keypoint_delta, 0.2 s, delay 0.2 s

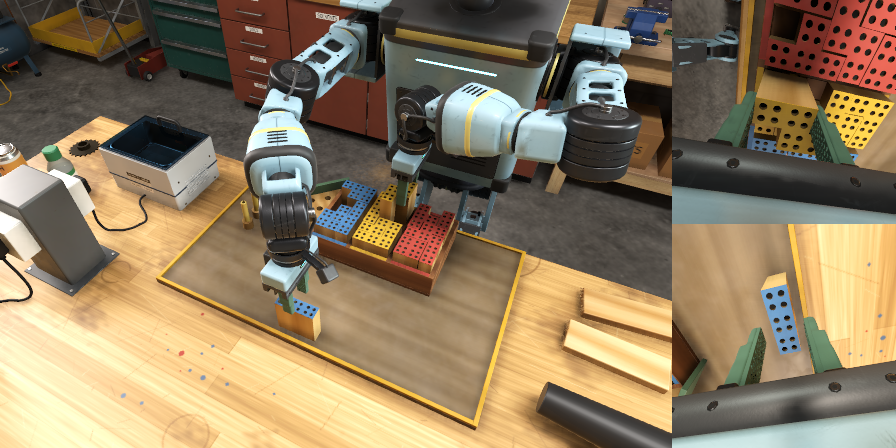R -85 677 489, 0 100 0, -45 0 -89, 41. L 147 654 754, -2 100 0, -46 -1 -89, 54. Base. Camera 800, -1 71 71, 100 2 0

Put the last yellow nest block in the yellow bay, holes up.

L500503501505500509495500489
